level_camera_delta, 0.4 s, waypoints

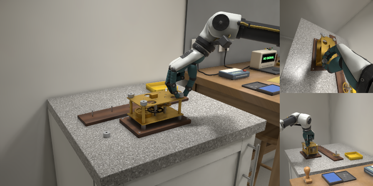R 131 253 742, 0 100 0, -99 0 -10, 12, tips 14 34 124, 24 62 126, 6 60 124, -9 40 58, -21 40 52. Base. Camera 1227, 0 32 95, 100 0 0

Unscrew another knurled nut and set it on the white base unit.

R499499499500412500488t502508498i499493498m500496498r499503498l500501499 B500500500
